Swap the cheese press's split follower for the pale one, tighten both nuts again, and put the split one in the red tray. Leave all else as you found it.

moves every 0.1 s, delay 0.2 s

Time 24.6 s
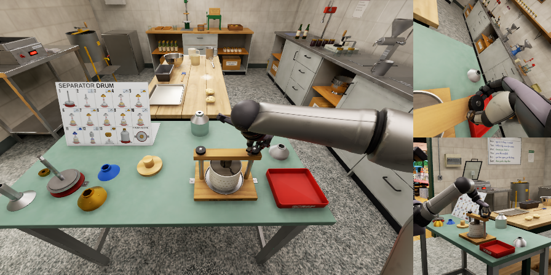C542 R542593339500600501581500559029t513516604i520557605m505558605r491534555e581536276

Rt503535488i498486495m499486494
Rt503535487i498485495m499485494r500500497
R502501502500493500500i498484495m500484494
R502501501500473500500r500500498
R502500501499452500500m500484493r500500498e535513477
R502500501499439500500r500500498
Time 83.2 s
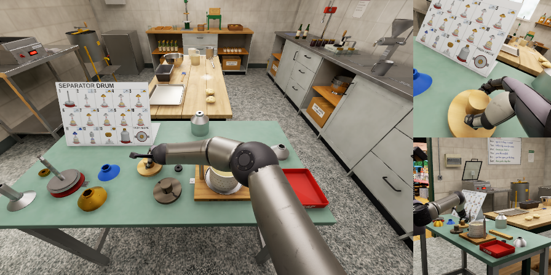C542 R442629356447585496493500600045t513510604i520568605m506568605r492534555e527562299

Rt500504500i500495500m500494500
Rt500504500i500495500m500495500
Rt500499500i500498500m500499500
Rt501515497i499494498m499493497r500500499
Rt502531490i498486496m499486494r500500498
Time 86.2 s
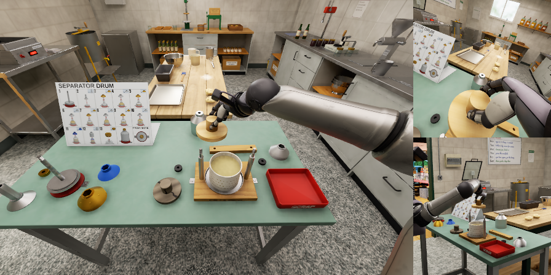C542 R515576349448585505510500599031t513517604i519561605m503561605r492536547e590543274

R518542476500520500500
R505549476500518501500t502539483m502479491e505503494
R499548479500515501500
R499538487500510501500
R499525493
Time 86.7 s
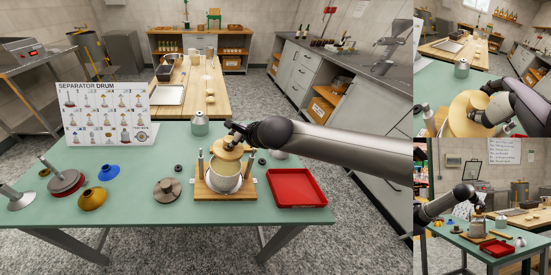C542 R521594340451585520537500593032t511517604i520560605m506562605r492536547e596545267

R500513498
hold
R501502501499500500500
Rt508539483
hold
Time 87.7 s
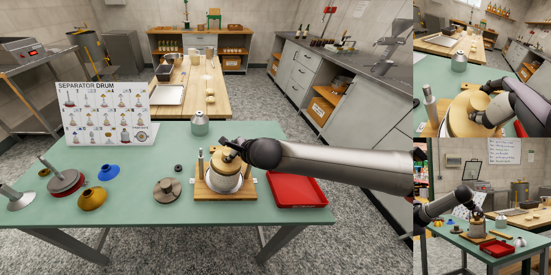C542 R520598339451585520539501592031t510517604i520560605m507562605r492536547e596546268

R499506502
R499509502497500499500
R500513501t508539483i497479493
R501514501
R502512501
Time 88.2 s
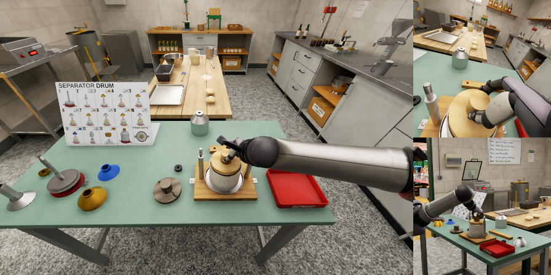C542 R520601339452586517539504592031t512517604i520560605m507562605r492536547e594545270

R501510501
hold
hold
hold
R499503501
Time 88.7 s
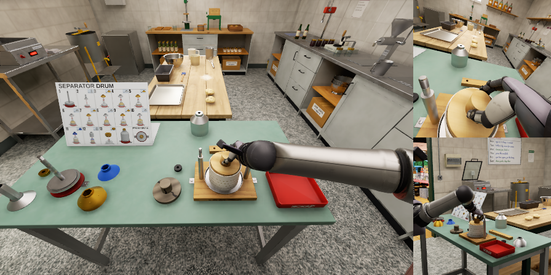C542 R520603339452586517539504592031t514517604i520560605m507562605r492536547e594546271

R499501501
R499496501
R498492501
R499488500
R500487500
R502489501
R502493502
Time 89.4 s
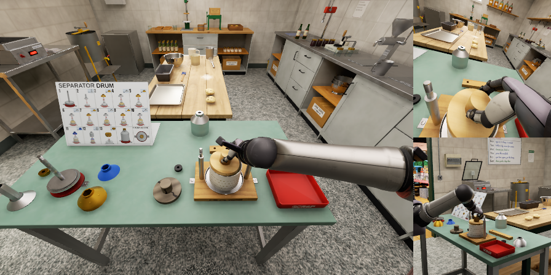C542 R520600338453586516539504592031t515516604i520560605m507561605r492536547e594544270

R502497502
hold
R501500501
hold
Rt502540482m498480492
hold
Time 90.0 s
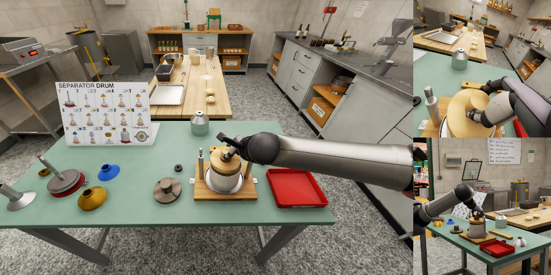C542 R520598339452586516539504592031t515516604i520560605m507561605r492536547e594544269

hold
R502501501500500499500
R502501501501500498500
R502502501502500497500
R502503501502500496500
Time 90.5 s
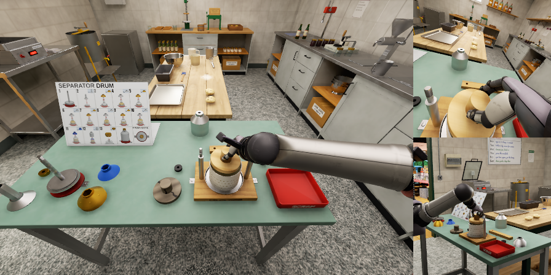C542 R520598339453587517539503592031t514517604i520560605m505561605r492536547e594544269

R502506501
R502509501501500497500
R502513500
R501515500
R501516500
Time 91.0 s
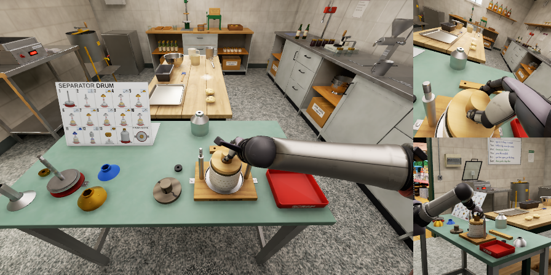C542 R520601339458589519540499592031t514517604i520560605m505561605r492536547e593543270

R501513501
R501509502
hold
R502503501
hold
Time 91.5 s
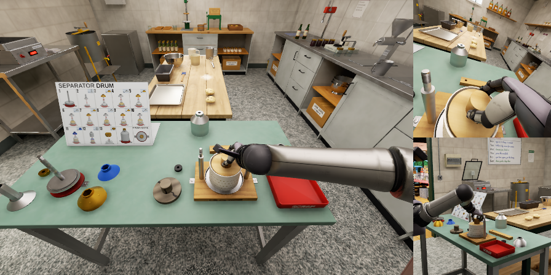C542 R520605339458589519539499592031t514517604i520560605m505561605r492536547e593545272

Rt503539483i498480493
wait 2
R501500501
R501498501
R501494501
R501490501
R501487501
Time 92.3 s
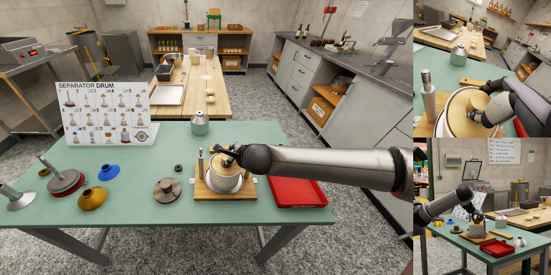C542 R520604338458589519539499592031t513517604i521559605m506561605r492536547e593544272

R502487502
R502489502e500497498
R501493501
R501497501
hold
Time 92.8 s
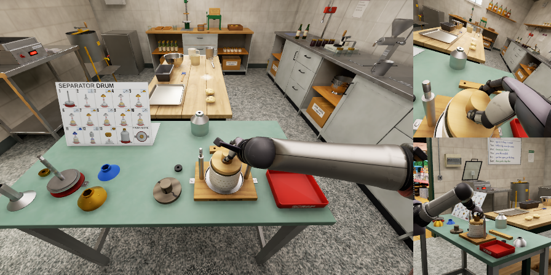C542 R520599339458589519540499592031t513517604i521559605m506562605r492536547e593543270

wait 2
R501501501499500499500
R500503501
R500505502499500498500
R500509502499500499500
R500512501
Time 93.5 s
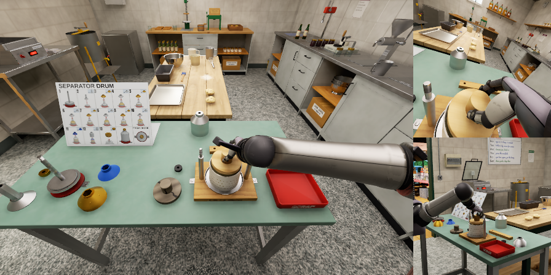C542 R520600339459589518539499592031t513517604i521559605m506562605r492536547e592543271

R501513501
R501512501
R501510501
R501508501
hold
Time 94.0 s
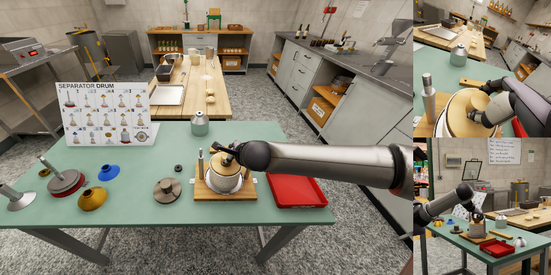C542 R520604339459590518540500592031t513517604i521559605m506562605r492536547e592544273

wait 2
R501502501t501522494i498490497m500489497
Rt499500500i500499500m500499500
Rt500499500i500501500m500501500
Rt500498500i500503500m500502500
Rt500497500i500504500m500503500
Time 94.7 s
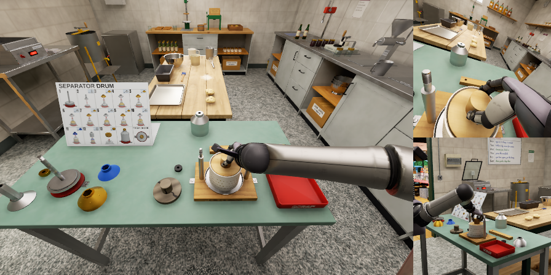C542 R520605339459590518540500592035t513514604i521561605m506563605r492536547e592545273

Rt500492499i500508500m500508500r500499502
Rt500489499i499511500m500513499r500499504
Rt500493500i499508500m500508500r500499505
Rm499502500r500499505
Rt500501500r500499504
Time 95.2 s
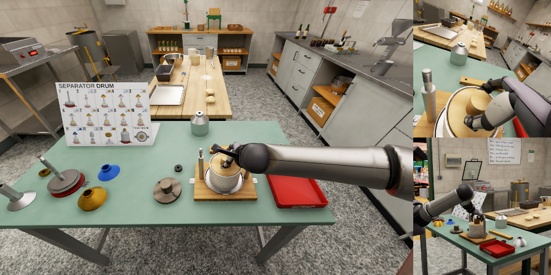C542 R520605339459590518539500592056t513505604i520572605m506575605r492535551e592545273

R501499501t500501500
R501495501
R498488502r500500501
R493481504
R487480511
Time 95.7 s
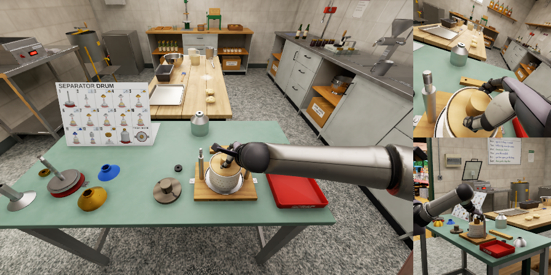C542 R520603339459590518539500592055t513505604i520573605m505573605r492534555e592544272

R482482520
R486489533
R497494546500499500500
R509499555500496500500e487510519
R518501560500492500500e492517519
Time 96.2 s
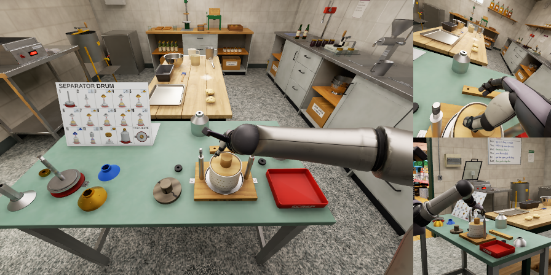C542 R514596351459590517539500592055t513505604i520573605m505573605r492534555e584540278

R523508558500488500500e496523519
R526517552500486501500
R528531543500484501500
R530544533501483502500
R530551526501483502500
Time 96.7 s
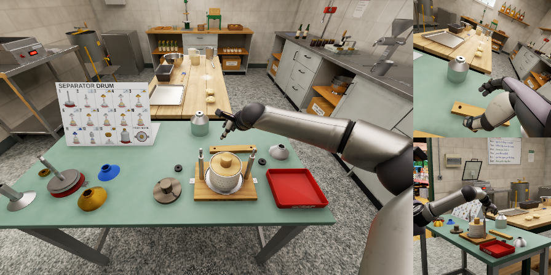C542 R524603373457590508520501598055t513505604i520573605m505573605r492534555e582551286

R529553522501484502500
R525546518501487502500
R519536514501490502500
R513523509501494501500
hold
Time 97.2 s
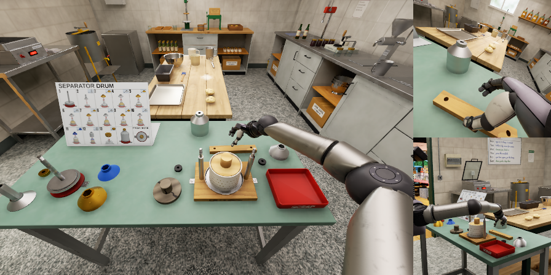C542 R534622380453588499499501600055t513505604i520573605m505573605r492534555e584570290

R503505503
hold
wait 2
R501505502500499500500
R501509502
R502515501500498500500e501508500
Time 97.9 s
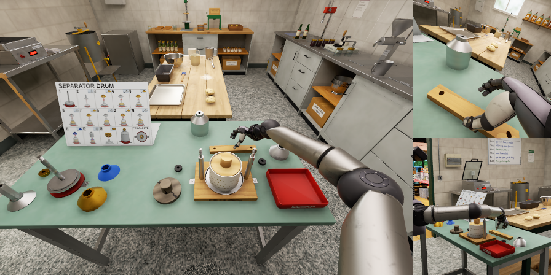C542 R535624381453588499498500600055t513505604i520573605m505573605r492534555e584573291

R502520501e501511500
R502524501
R502523502500499500500
R501519502
R501514502
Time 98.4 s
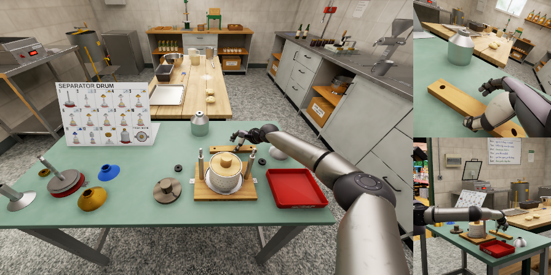C542 R535632381453588498496500600055t513505604i520573605m505573605r492534555e583578291

hold
hold
hold
Rt500506500i500495500m500496500
Rt500507500i500494500m500495500
Rm500495500
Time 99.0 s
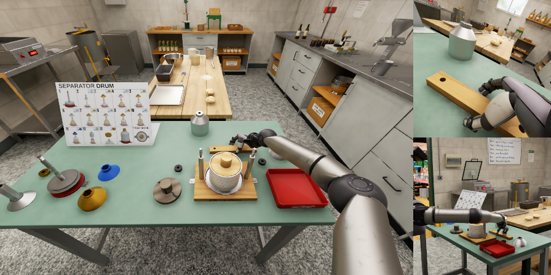C542 R535635381453588498495500600055t513505604i520573605m505573605r492534555e583580292

Rt500505500i500495500m500495500
Rt500504500i500495500m500495500
Rt500504500i500495500m500495500
Rt500504500i500495500m500495500
Rt500504500i500495500m500495500
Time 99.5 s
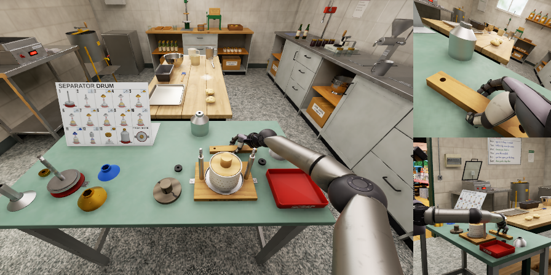C542 R535635381453588498495500600038t513514604i520564605m505565605r492534555e583580292

Rt499500500i500501500m500495500
Rt500505500i499497500m500497499
Rt501521496i499490498m500491497r500500498
Rt503534488i498483495m500485493
Rt504538484i498482494m500482492r500500497
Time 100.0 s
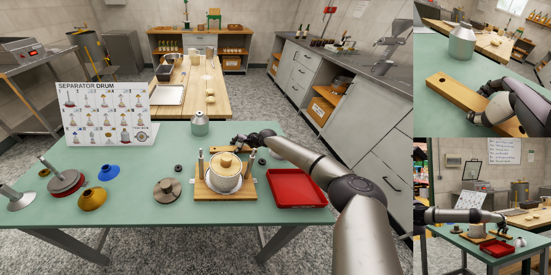C542 R535635381453588498495500600031t513517605i520560605m505560605r492534554e583580292

R501498502t504538484i498480494m499480492
R501493501r500500498
R500482498r500500498
R499472493r500500498
R496460485
R494453477500501500500t504538483r500500498e519465481
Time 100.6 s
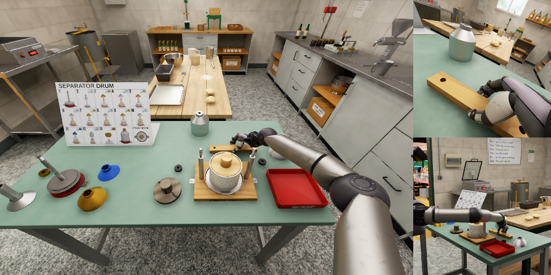C542 R534631380453588498495500600029t513518605i520560605m504560605r492534551e584576290

R491448471
R490446467
R489444466i498479493r500501498
R489444466
R489444466500501500500e511473476
